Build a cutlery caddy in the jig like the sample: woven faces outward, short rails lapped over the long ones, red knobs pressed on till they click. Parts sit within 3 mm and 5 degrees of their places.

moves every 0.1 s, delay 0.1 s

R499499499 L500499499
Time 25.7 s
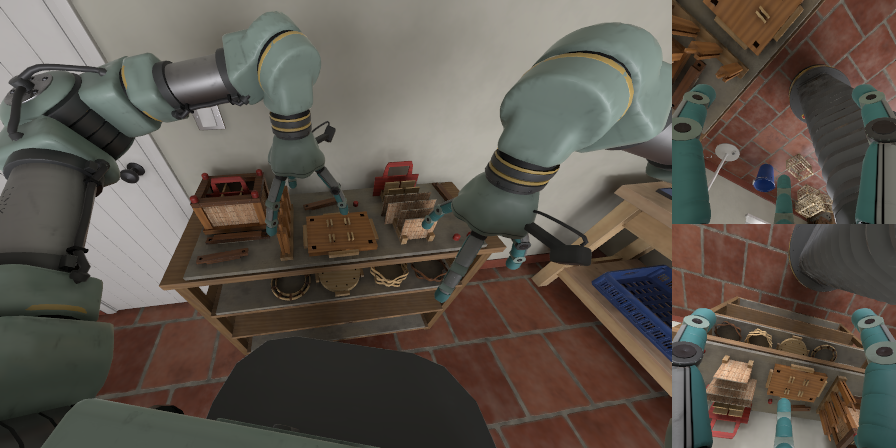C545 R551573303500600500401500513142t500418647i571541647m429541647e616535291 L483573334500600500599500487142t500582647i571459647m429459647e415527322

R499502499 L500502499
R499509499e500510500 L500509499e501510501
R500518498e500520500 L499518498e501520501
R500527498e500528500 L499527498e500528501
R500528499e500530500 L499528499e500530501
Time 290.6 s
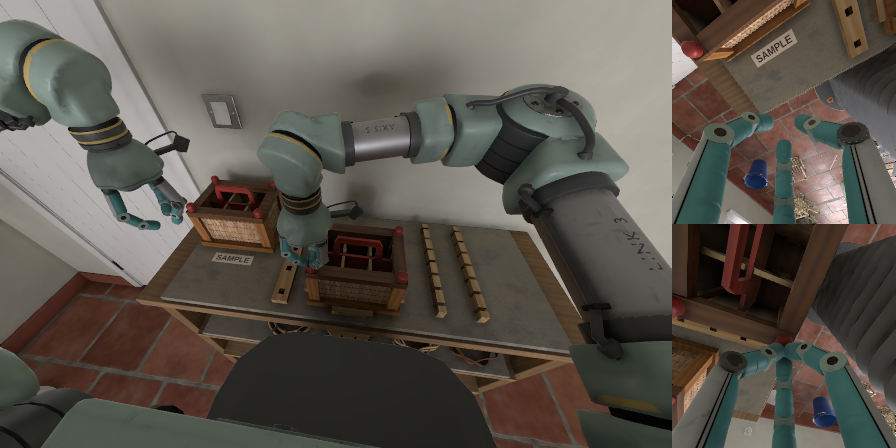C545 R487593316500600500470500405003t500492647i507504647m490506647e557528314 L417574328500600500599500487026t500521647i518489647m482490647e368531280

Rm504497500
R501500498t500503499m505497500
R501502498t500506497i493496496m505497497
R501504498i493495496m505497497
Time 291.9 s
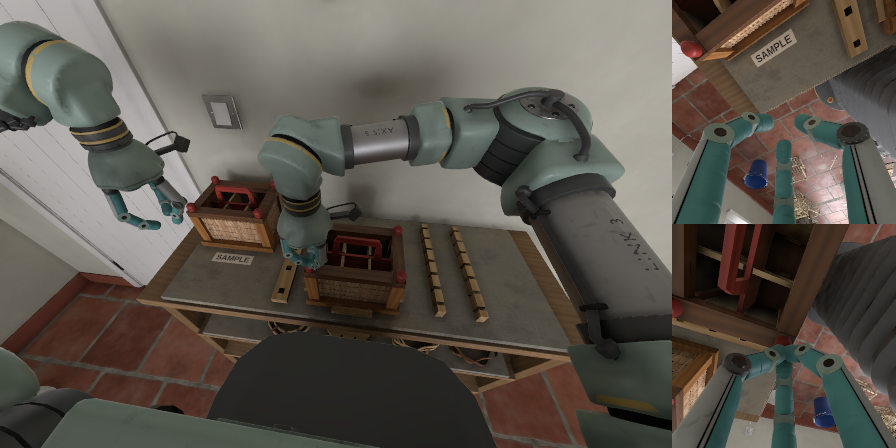C545 R487594316500600501470500405000t500496646i504504646m494504646e557529315 L417574328500600500599500487026t500521647i518489647m482490647e368532281

R500501499
hold
hold
R501495498500500500500t500530477i464478463m534480466
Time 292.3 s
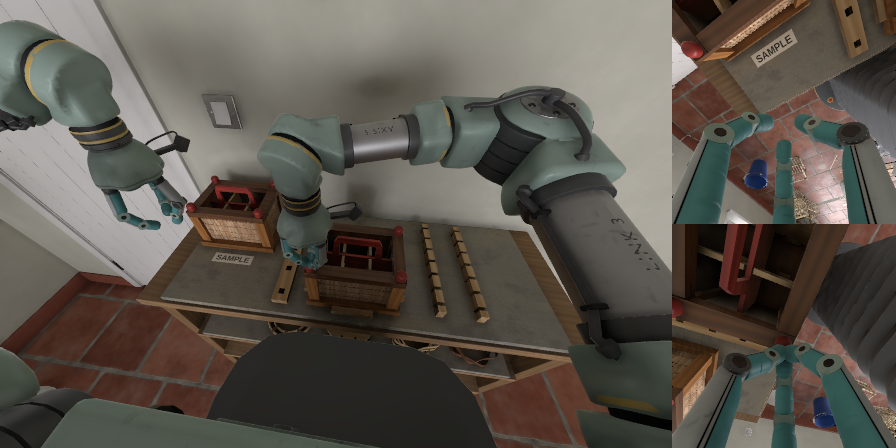C545 R487594316500600500470500405000t500496646i504504646m494504646e557529314 L417574328500600500599500487026t500521647i518489647m482490647e368532280

R502487498t500519485i474484476m524486478
R512478497t500496497i499498494m501499495
R524472496t500483500i518508500m484509501
R543475494t500481501i520510501m482511502
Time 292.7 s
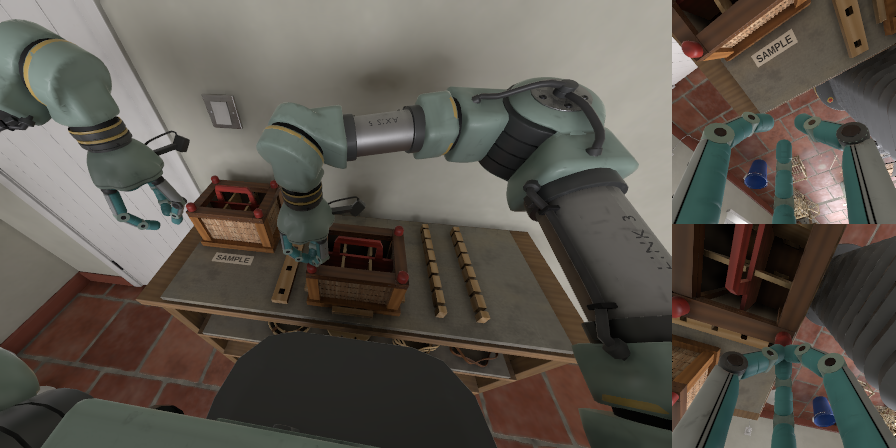C545 R489590316500600500470500405000t500492645i505504645m493503644e558527313 L417575328500600500599500487026t500521647i518489647m482490647e368531280

R556481492t500482502
R565488492
R567491492
R567492492i501501500
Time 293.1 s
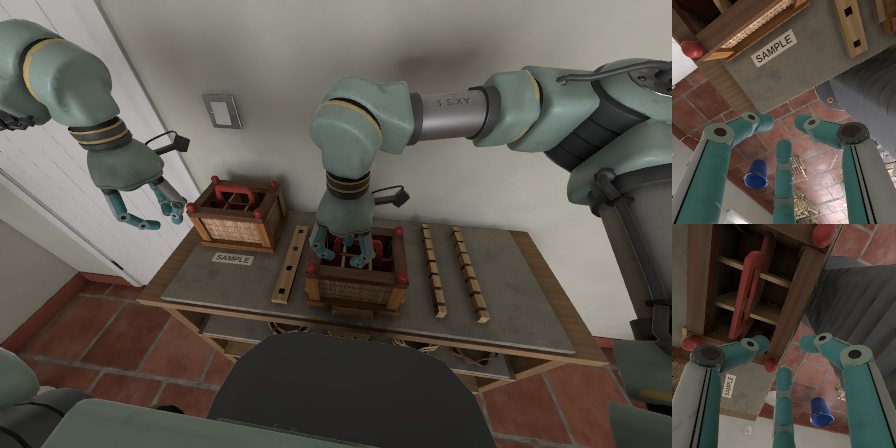C545 R507584314500600500470500405038t500473646i524513647m476513647e574522310 L417574328500600500599500487026t500521647i518489647m482490647e368531280

R567493491
R567493491
R568493491
R568493492
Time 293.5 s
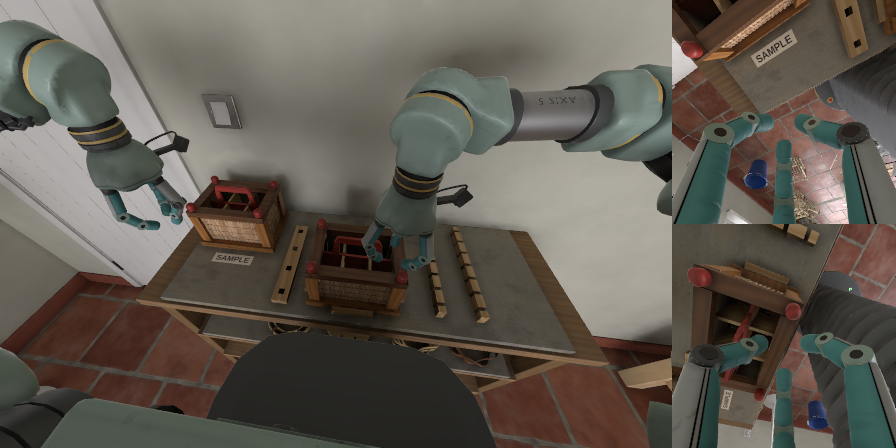C545 R529582311500600500470500405040t500472646i524514647m476514647e596521301 L417574328500600500599500487026t500521647i518489647m482490647e368532280

R568493492
R567493491
R567493491
R567493491
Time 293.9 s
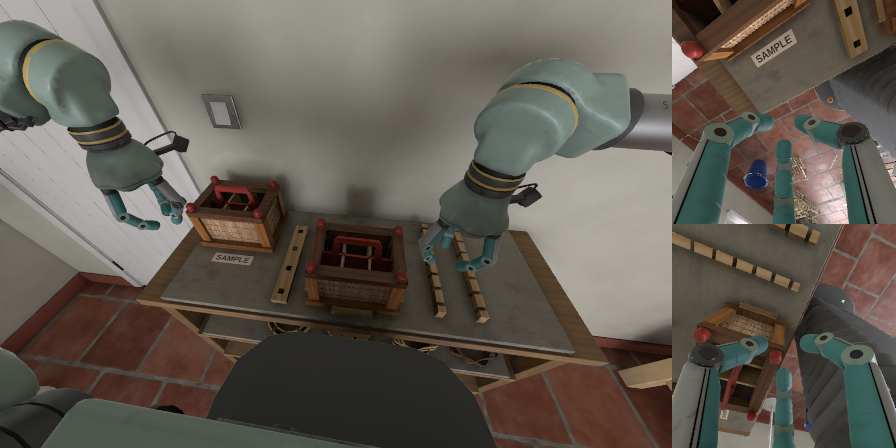C545 R552579309500600500470500405040t500472646i524514647m476514647e616522286 L417574328500600500599500487026t500521647i518489647m482490647e367532280

R567493492
R567492492
R567492492
R567493492
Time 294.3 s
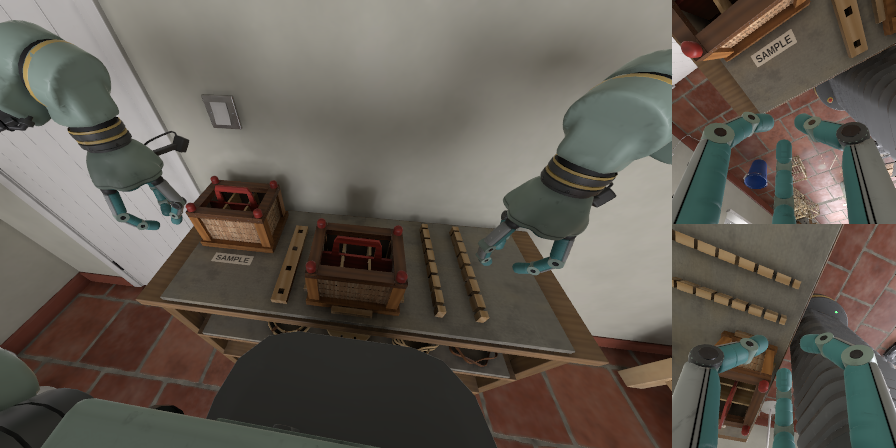C545 R575577307499600500470500405040t500472646i524514647m476514647e631524268 L416574328500600500599500487026t500521647i518489647m482490647e367532280

R565493492
R559494492
R551494493
R537496495
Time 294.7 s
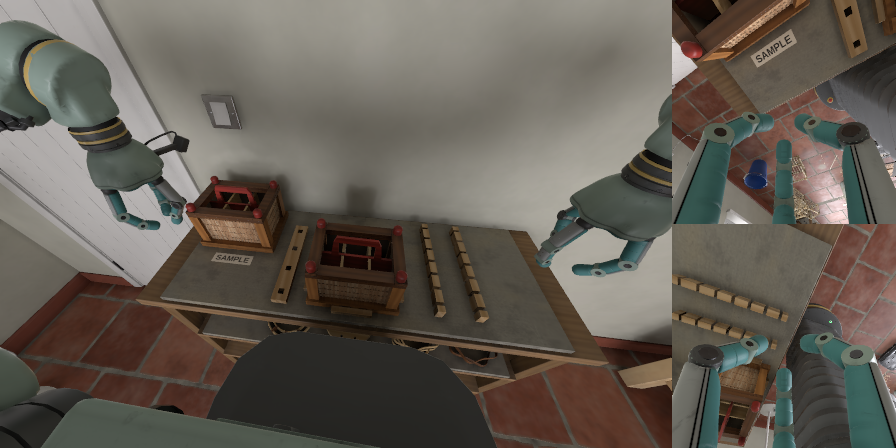C545 R596575304499600500470500405040t500472646i524514647m476514647e639528251 L416574328500600500599500487026t500521647i518489647m482490647e367532280

R525497496
R513498498
hold
hold
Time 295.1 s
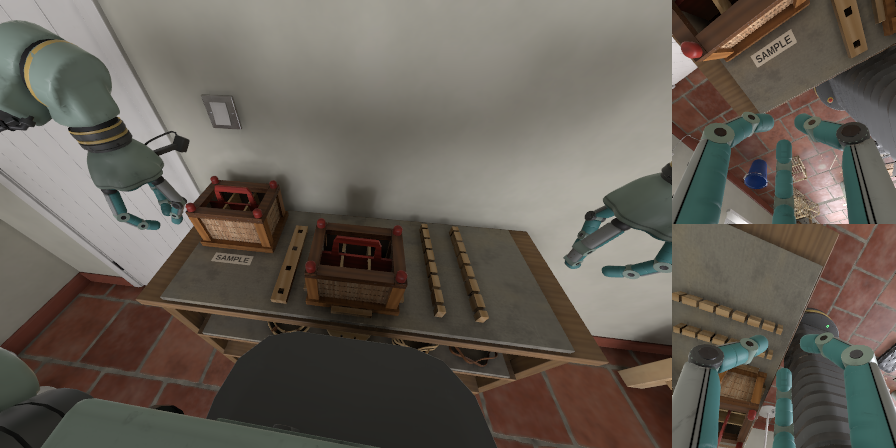C545 R605575304500600500470500405040t500472646i524514647m476514647e641530245 L416574328500600500599500487026t500521647i518489647m482490647e367532281

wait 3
R499498499
R498498499
hold
R499499499
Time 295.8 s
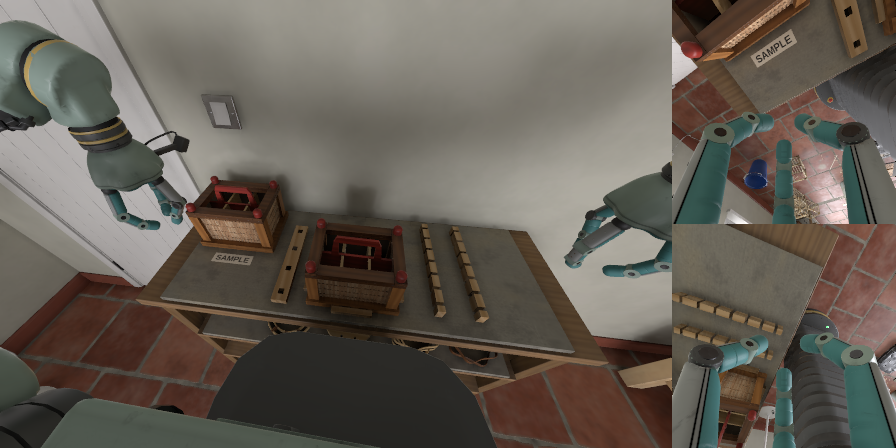C545 R605574304500600500470500405040t500472646i524514647m476514647e641530245 L417574328500600500599500487026t500521647i518489647m482490647e367532280

hold
hold
hold
hold
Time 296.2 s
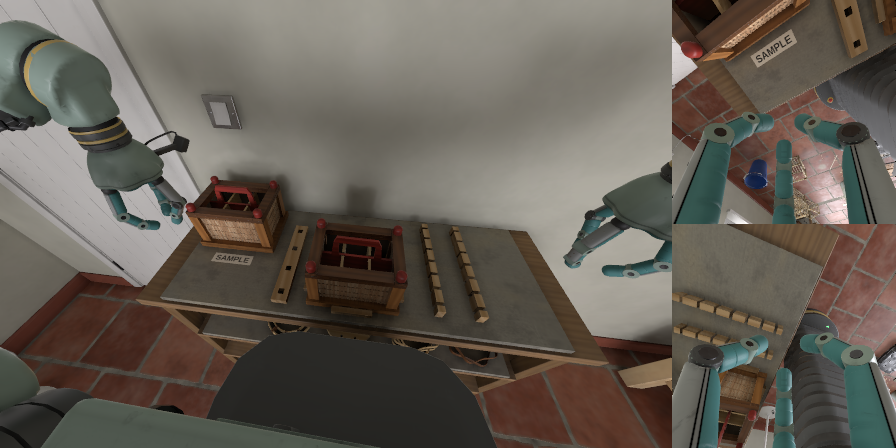C545 R605575304500600500470500405040t500472646i524514647m476514647e641530245 L417574328500600500599500487026t500521647i518489647m482490647e367532280

hold
hold
hold
hold
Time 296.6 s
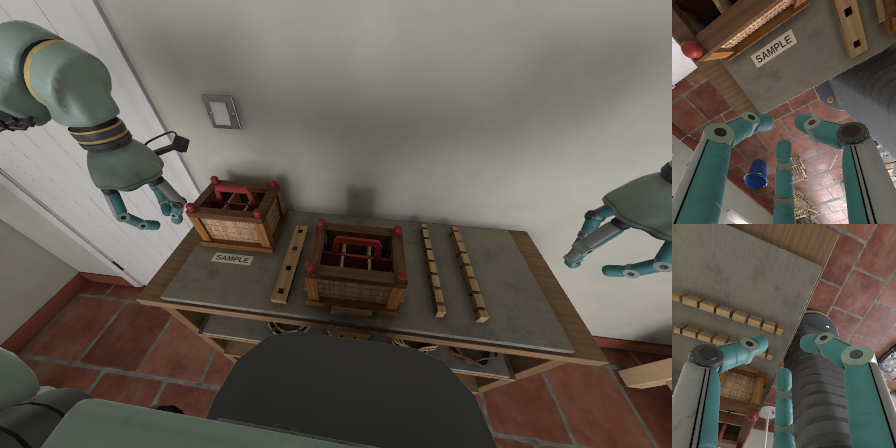C545 R605575304500600500470500405040t500472646i524514647m476514647e641530245 L416574328500600500599500487026t500521647i518489647m482490647e367532280

done
